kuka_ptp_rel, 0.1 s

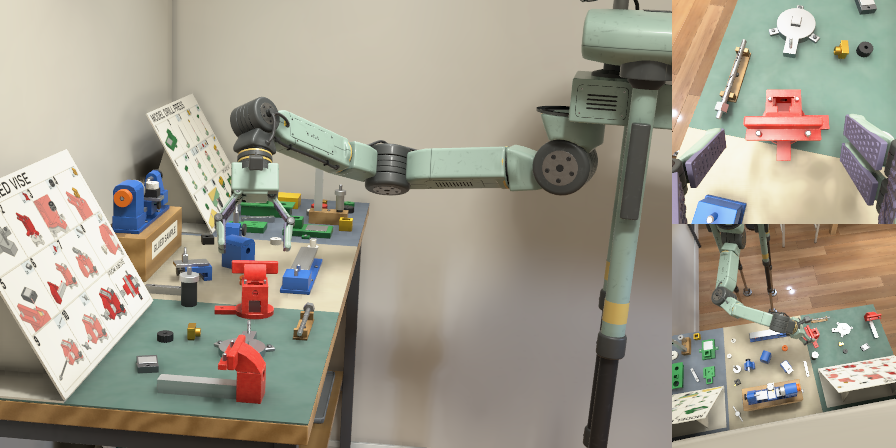R joints 8 80 -64 75 -81 88 -46, 725 389 910, -22 53 -82, 93 37 -1, 100. Torso joints 618. Base. Camera 166 1908 1355, 26 -94 -24, -96 -27 4

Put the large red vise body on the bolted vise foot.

PTP_REL {A1 -0.44, A2 -0.79, A3 -0.71, A4 0.18, A5 -0.67, A6 -0.99, A7 0.09}
